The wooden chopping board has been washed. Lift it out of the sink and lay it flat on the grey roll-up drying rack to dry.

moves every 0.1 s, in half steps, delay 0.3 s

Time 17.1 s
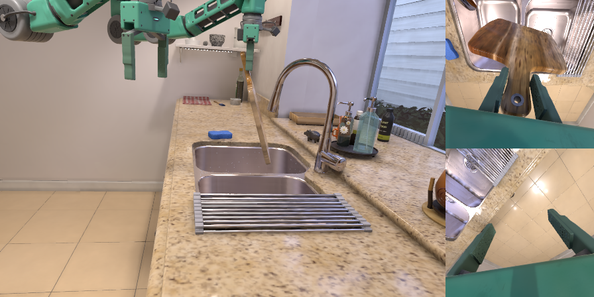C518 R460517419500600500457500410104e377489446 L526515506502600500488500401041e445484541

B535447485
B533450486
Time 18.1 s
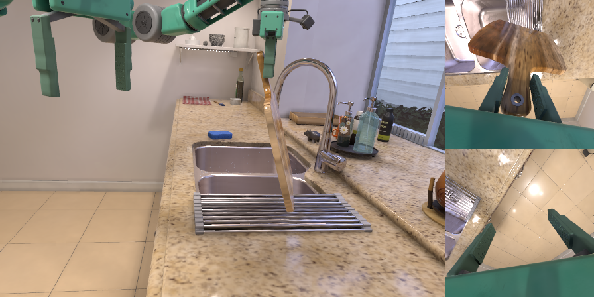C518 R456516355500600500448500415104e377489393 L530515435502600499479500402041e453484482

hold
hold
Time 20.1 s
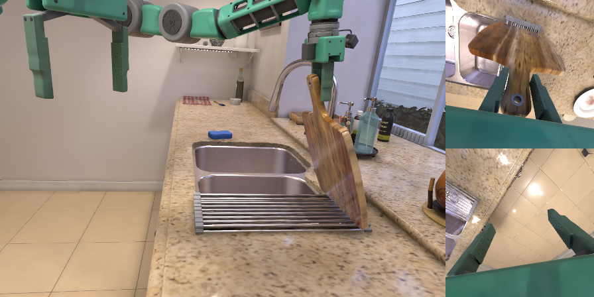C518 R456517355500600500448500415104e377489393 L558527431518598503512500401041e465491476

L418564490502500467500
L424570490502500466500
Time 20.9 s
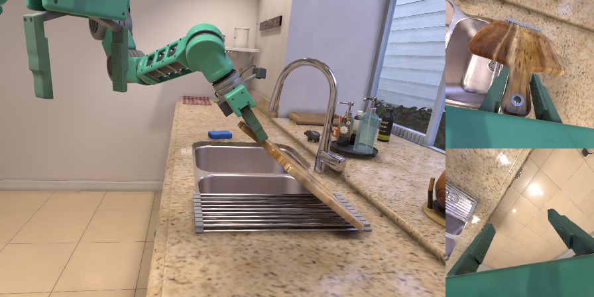C518 R456517355500600500448500415104e377489393 L527554427565576510512502401041e425517495

L467594494500502466500
L475592495500502468500
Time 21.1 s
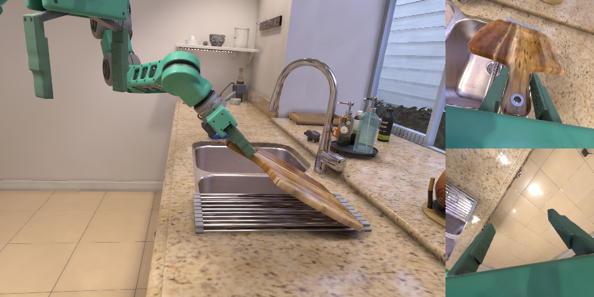C518 R456517355500600500448500415104e377489393 L521563427574566511513502401041e421520499

L481584494500502472500
L489568495499502476500
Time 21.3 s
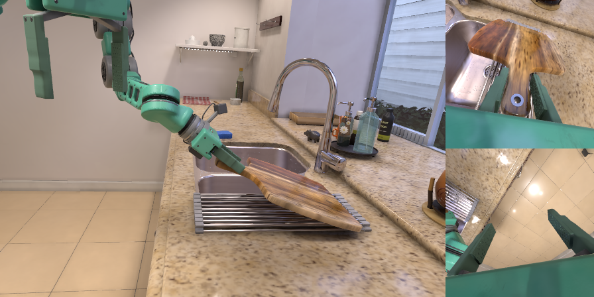C518 R456517355500600500448500415104e377489393 L517573426583555512513502401041e420522500

L493548495498502484500
L496530497499502490500
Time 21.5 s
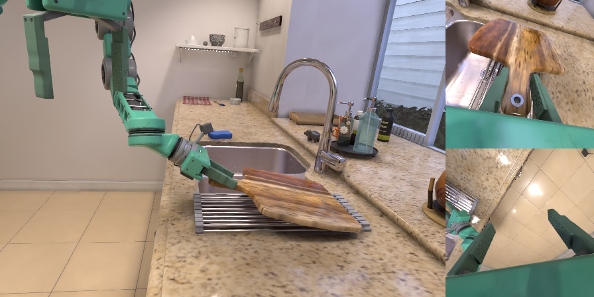C518 R456517355500600500448500415104e377489393 L515583426589544512513502401041e421523498

L498512496
hold
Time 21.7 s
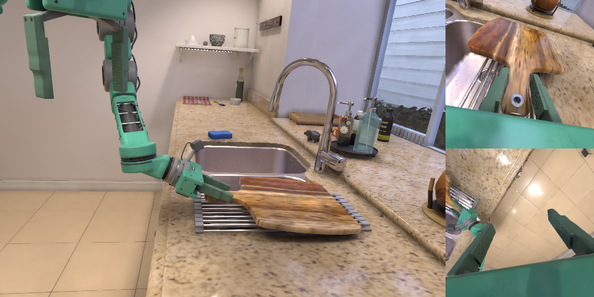C518 R456517355500600500448500415104e377489393 L514589426592536513513501401041e422523494

L500500500
hold
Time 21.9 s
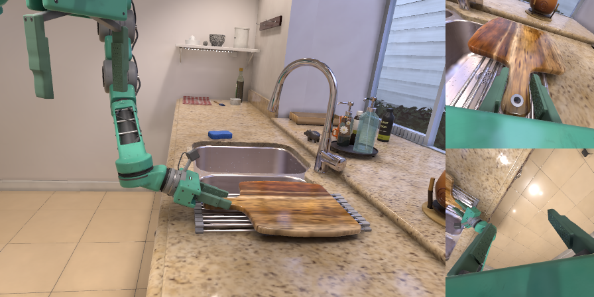C518 R456517355500600500448500415104e377489393 L514592425594533513513501401041e423524493

L500500500496502502500
hold
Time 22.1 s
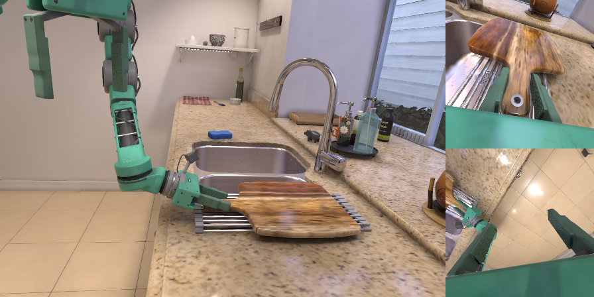C518 R456517355500600500448500415104e377489393 L513592425593533513513501401041e423524493

L502500498
L502504498
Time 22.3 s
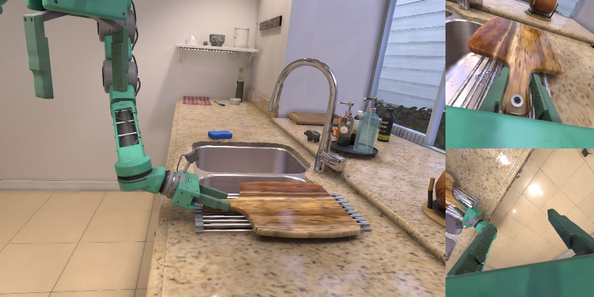C518 R456517355500600500448500415104e377489393 L513592425593533512513501401041e423524494

L502508498
L502510498
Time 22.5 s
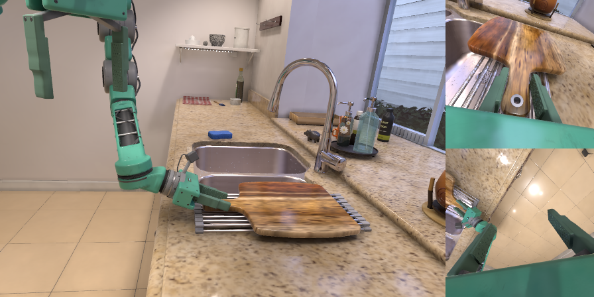C518 R456517355500600500448500415104e377489393 L513592426593534512512501401041e423524494

L502508498
L500500500
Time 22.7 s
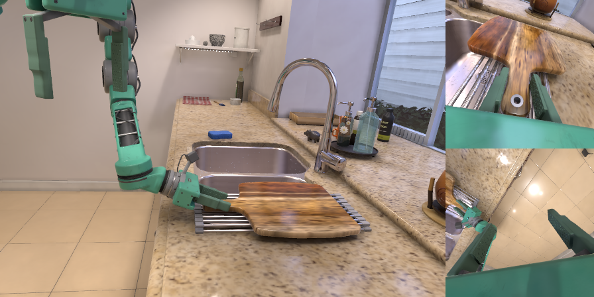C518 R456517355500600500448500415104e377489393 L513593425593534512513501401041e423524493

hold
hold
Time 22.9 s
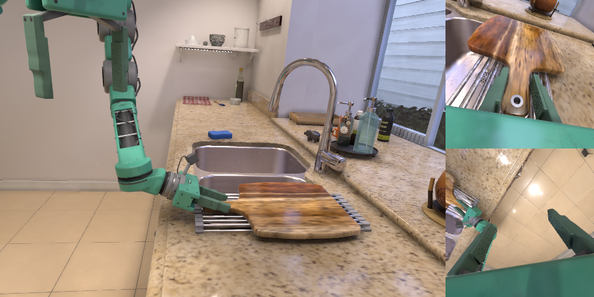C518 R456517355500600500448500415104e377489393 L514593425593534512513501401041e423523492

hold
hold
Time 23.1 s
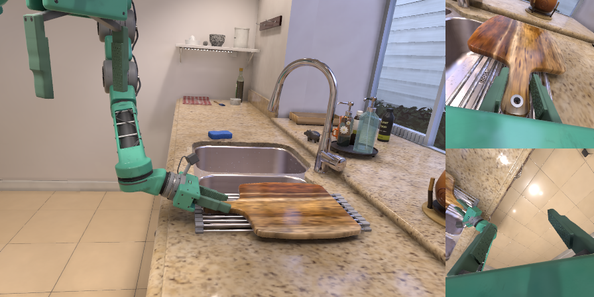C518 R456517355500600500448500415104e377489393 L513593425593534512513501401041e423524493

hold
L500500500498500502519
hold
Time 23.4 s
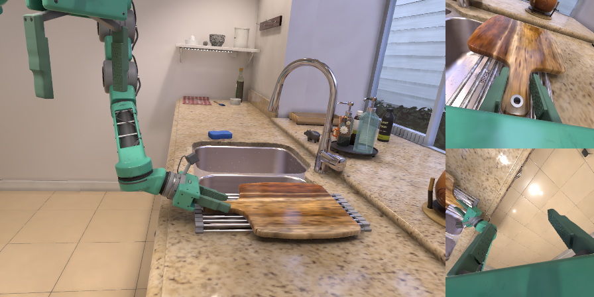C518 R456517355500600500448500415104e377489393 L513593425593534512512501401041e423524493

hold
hold
hold
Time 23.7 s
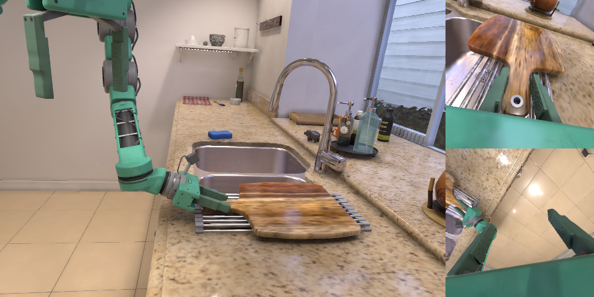C518 R456517355500600500448500415104e377489393 L513593425593535512513501401041e423524493

hold
hold
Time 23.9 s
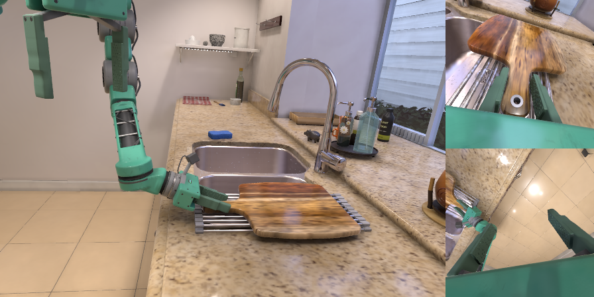C518 R456517355500600500448500415104e377489393 L513593425593535512513501401043e423524493

hold
hold
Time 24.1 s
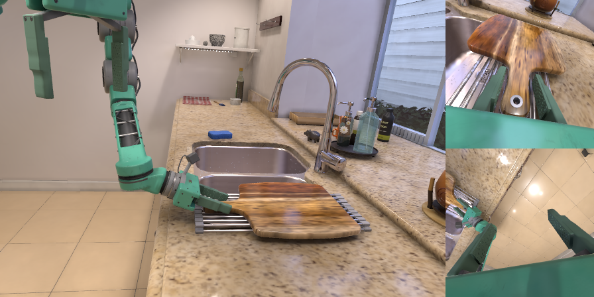C518 R456517355500600500448500415104e377489393 L513593426593535512512500401059e423524494

L498492498
L494482499498500500500
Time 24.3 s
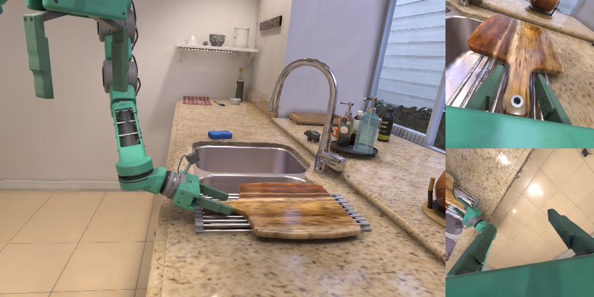C518 R456517355500600500448500415104e377489393 L513593426593535512512500401060e423524494

L486468498
L477456497
L463442495
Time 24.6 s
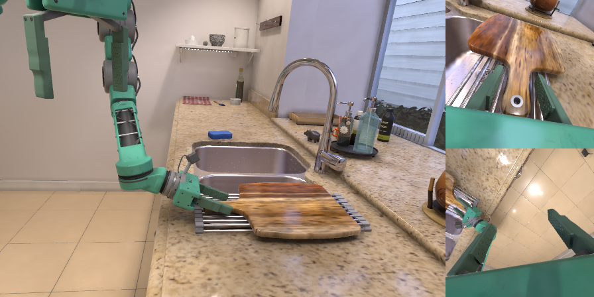C518 R456517355500600500448500415104e377489393 L513592425593535512512500401060e422524495

L453434494
L449434495
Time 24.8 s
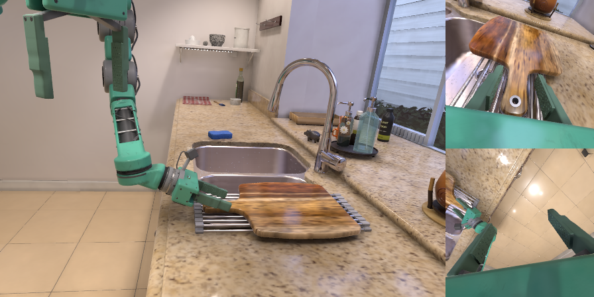C518 R456517355500600500448500415104e377489393 L511588425593535511512499401060e421523497

L451438494
L459448495
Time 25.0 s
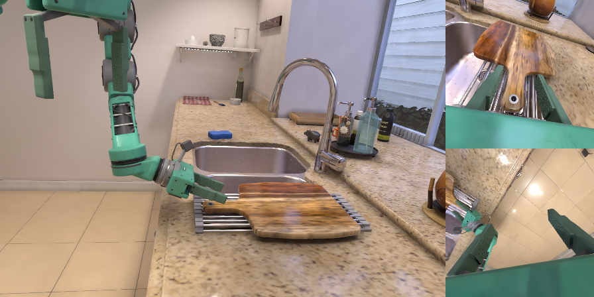C518 R456517355500600500448500415104e377489393 L507582424593535511512499401060e419523501

L469462498
L484480498
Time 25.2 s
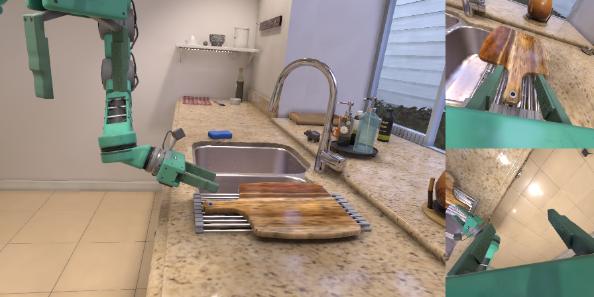C518 R456517355500600500448500415104e377489393 L502575424593535511512499401060e418522504

hold
hold
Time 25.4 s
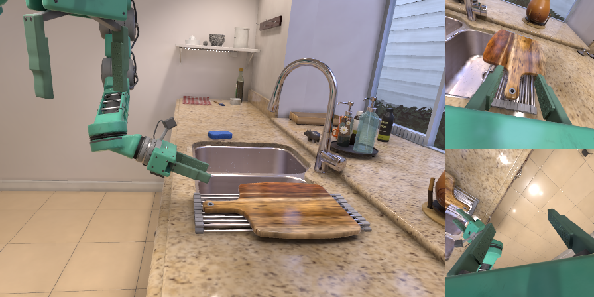C518 R456517355500600500448500415104e377489393 L497570423593536511512499401060e418522506

hold
hold
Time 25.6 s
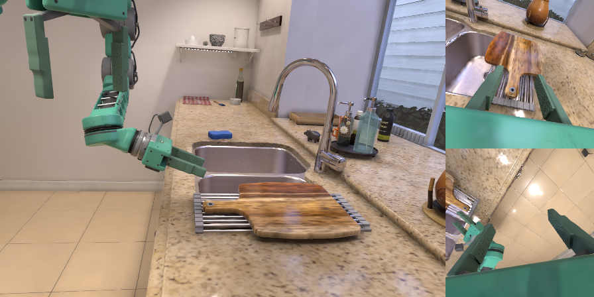C518 R456517355500600500448500415104e377489393 L496568423593535511512499401060e418522506

hold
hold
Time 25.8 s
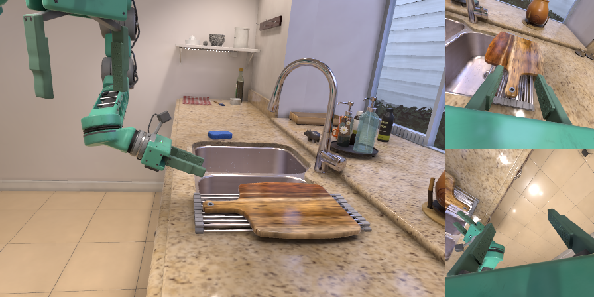C518 R456517355500600500448500415104e377489393 L496568423593535511512499401060e418522506

hold
hold
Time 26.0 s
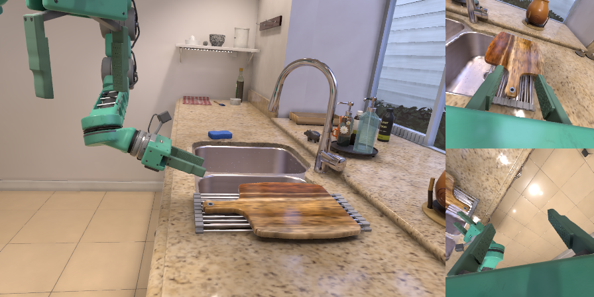C518 R456517355500600500448500415104e377489393 L496568423593535511512499401060e418522506

hold
hold
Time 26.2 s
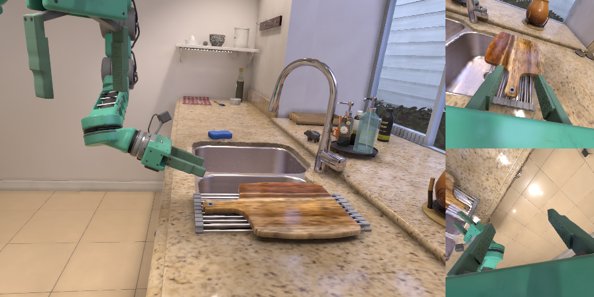C518 R456517355500600500448500415104e377489393 L496568423593535511512499401060e418522506

hold
hold
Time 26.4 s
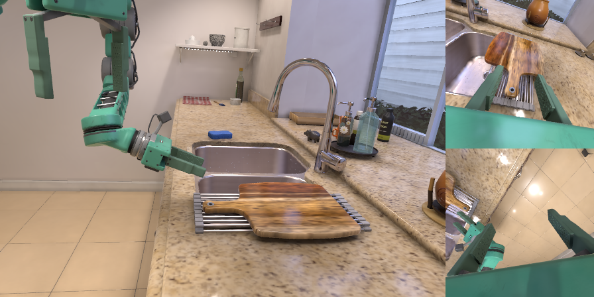C518 R456517355500600500448500415104e377489393 L496568423593535511512499401060e418522506

done
